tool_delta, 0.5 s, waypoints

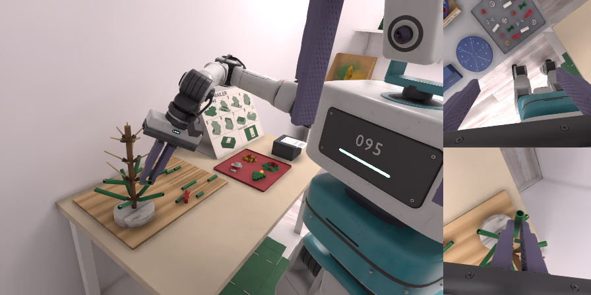R -157 368 561, -43 90 -7, -85 -43 -30, 11. L 121 79 196, 0 100 0, -42 0 91, 128. Base. Camera 581, 3 43 90, 100 -8 0

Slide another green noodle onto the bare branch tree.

R470499523500500500489 L500501500 B500500500
